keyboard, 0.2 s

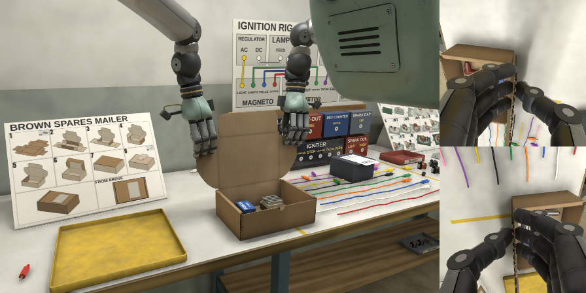R 218 220 929, -9 99 -14, 40 -10 -91, 0, tips 0 -7 145, 23 10 146, 0 8 147, -23 7 147. L -49 221 814, 16 99 -3, -40 9 91, 0, tips 0 10 144, 23 -5 146, 0 -6 146, -23 -6 146. Base. Camera 416, 0 25 97, 100 1 0

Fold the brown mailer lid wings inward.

R> d1 r1 s5 e7 l1 L> d3 s4 q7 j1
